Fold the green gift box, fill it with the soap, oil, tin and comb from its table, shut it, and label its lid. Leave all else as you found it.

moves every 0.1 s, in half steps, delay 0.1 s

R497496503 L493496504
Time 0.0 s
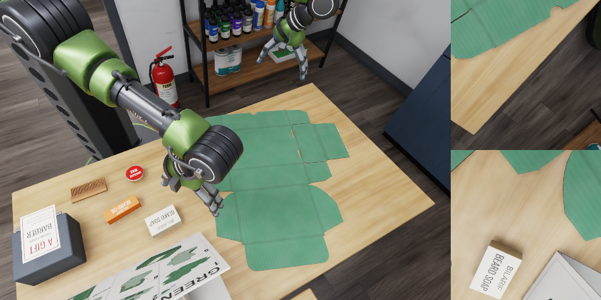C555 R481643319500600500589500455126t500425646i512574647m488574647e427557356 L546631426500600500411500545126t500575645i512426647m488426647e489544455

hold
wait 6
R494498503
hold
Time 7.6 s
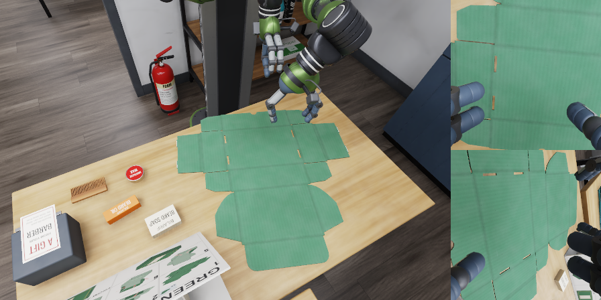C555 R534621409509568427509427432070t500456644i512543645m488543645e457590477 L544626368503599490401502488070t500544644i512457645m488457645e565584461

hold
hold
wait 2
R499498504 L499498504
L499498504
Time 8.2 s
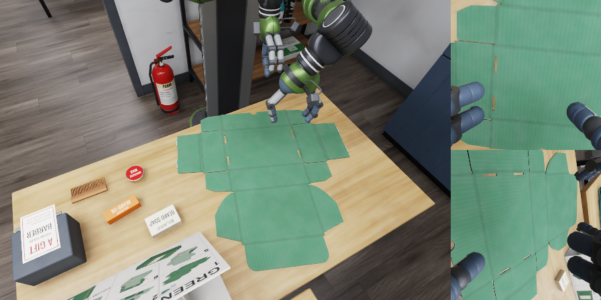C555 R534621409509568428509427432070t500456644i512543645m488543645e457590477 L544626368503599490401502488070t500544644i512457645m488457645e565584461

hold
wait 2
R499506501e500508500 L500506503e500508500
R499520501e500520500 L500518503e500520500
R499536501e500536500 L499536501e500536500
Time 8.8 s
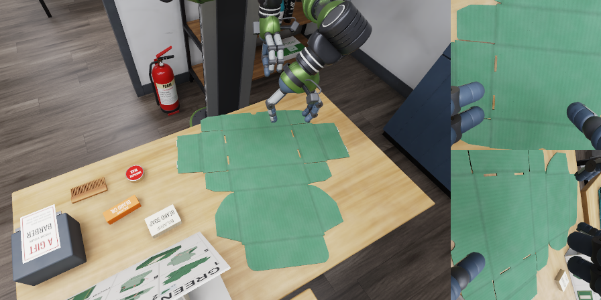C555 R534621409509568428509427432070t500456644i512543645m488543645e456590477 L544626368503599490401502488070t500544644i512457645m488457645e565584461

R499552501e499546501 L499550501e500546500
R499562501e499550501 L499560501e500552503
R500558503e499552501 L500558503e501552501
R500554503e500552500 L500556503e501552501
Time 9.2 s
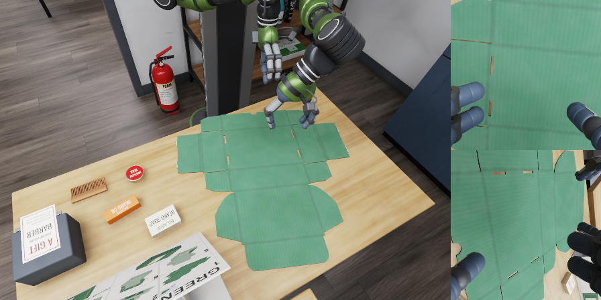C555 R534630409509568428509427432070t500456644i512543645m488543645e456597477 L544634368503599490401502488070t500544644i512457645m488457645e565591461

R500550503e500552500 L499550501e500552500
R500550503e500552500 L499550501e500552500
R499548501e500552500 L499548501e500552500
R499550501e500552500 L500548500e500552500
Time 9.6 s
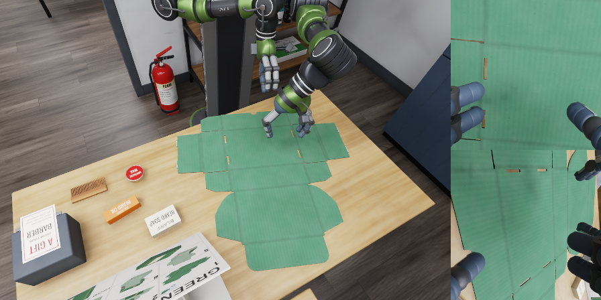C555 R534639409509568428509427432070t500456644i512543645m488543645e456606477 L544644368503599490401502488070t500544644i512457645m488457645e565601461

R499548501e501552499 L501546501e500552500
R500540503e504552499 L500538503e500552497
R500522503e504538499 L500524503e500536497
hold
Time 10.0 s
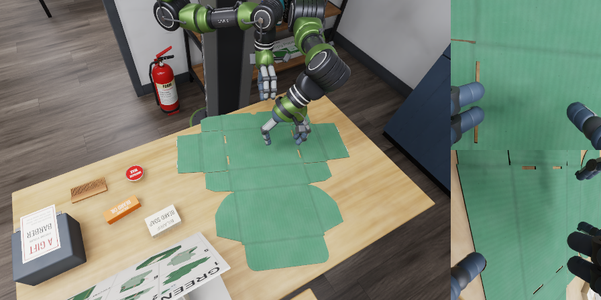C555 R534648409509568428509427432070t500456644i512543645m488543645e456615477 L544652368503599490401502488070t500544644i512457645m488457645e565610461

hold
hold
R499524496 L497528497
R500544489 L499554493
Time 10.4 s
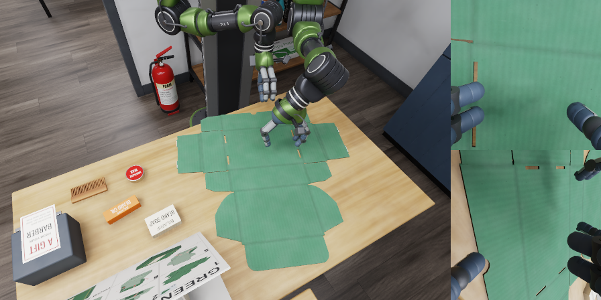C555 R534649409509568428509427432070t500456644i512543645m488543645e456618477 L544654368503599490401502488070t500544644i512457645m488457645e565612461

R500550486 L499564496
R501542484 L499556499
R501524490 L499546507497500500500
L499538516
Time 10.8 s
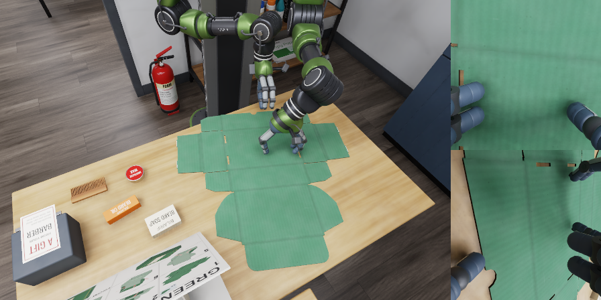C555 R534656407509568428509427432070t500456644i512543645m488543645e456618477 L544663367503599490401502488070t500544644i512457645m488457645e565612461

R500506500t500498501 L500538517m500501501
Rt500496501 Lt500501501
hold
Rt500494501 Lm500502503
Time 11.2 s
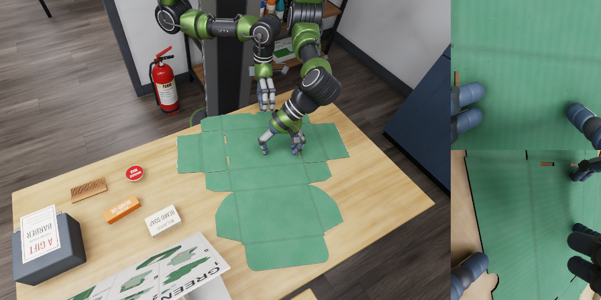C555 R535657407509568428508427432067t500460644i512543645m488543645e457618477 L544663367503599487401501488070t500543643i512457645m488456643e565612462

Lt500502502m500503503
Rt500493501 Lm500503504
R500504492t500492501
R500504483t500491501
R500504475 Lm500503503
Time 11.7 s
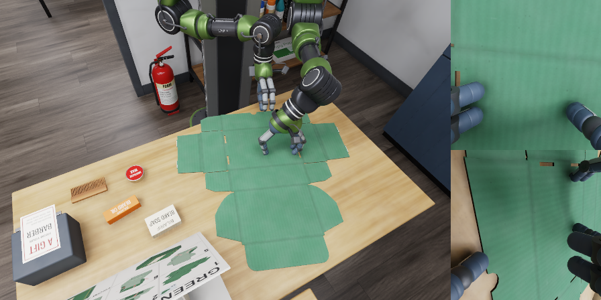C555 R535657407509569428509427432068t500459644i512543645m488543645e457618477 L544663367503599487401501488070t500543644i512457645m488456644e565612462

R500504472t500491500 Lm500503503
R500506475t500491500 Lt500503501
Lm500503503
R500506480494500500500 L499540516
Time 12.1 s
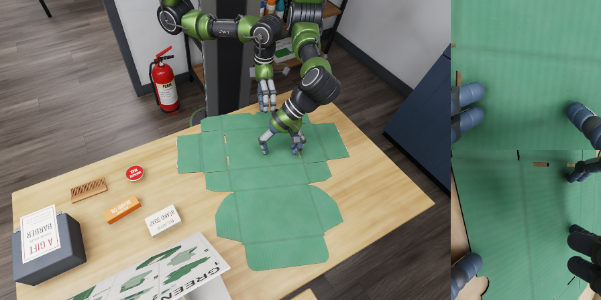C555 R535656404509570429509428431073t500453644i512543645m488543645e459618476 L544663367503599487401502488070t500544644i512457645m488457645e565612462

R500500480492500500500t500497501
R500490480489500500500
R500482477t500501502 Lt500503501
R500472477487500499500t500504502
